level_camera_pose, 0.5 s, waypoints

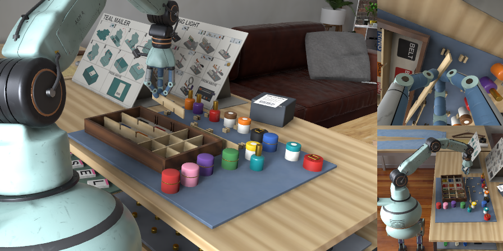R -64 422 1364, 0 100 1, 83 -1 55, 0, tips 0 -11 146, 4 3 145, -6 3 145. Base. Camera 518, 2 36 93, 100 -6 0
R484606591500600501583499555000t500500500i500500500m500500500 B500500500

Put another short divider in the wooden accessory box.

R486603575499600501600501497022t500522487i476485478m526485478
